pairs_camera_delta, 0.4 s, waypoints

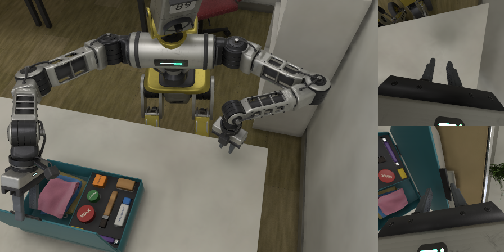R -410 212 820, -13 94 32, -18 29 -94, 44. L 135 76 1165, 0 57 82, 81 49 -33, 28. Base. Camera 1132, 0 -57 -82

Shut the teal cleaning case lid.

R: position x=+7 y=-21 z=+15 rotation rx=+0.5 ry=+0.0 rz=+0.0 grip=-1 | L: position x=+0 y=+0 z=+0 | base forward=+0 left=+0 turn_left=+0.0
